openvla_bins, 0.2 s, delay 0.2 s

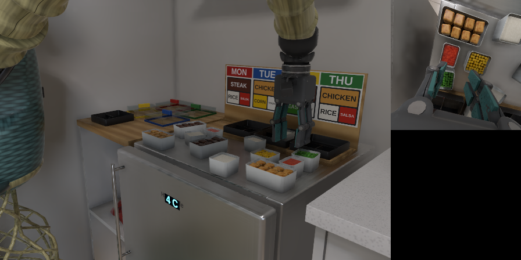R 233 14 772, 1 96 28, -68 -20 71, 50. Base. Camera 315, -1 -96 -27

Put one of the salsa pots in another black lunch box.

126 132 122 128 128 128 114 128 128 128
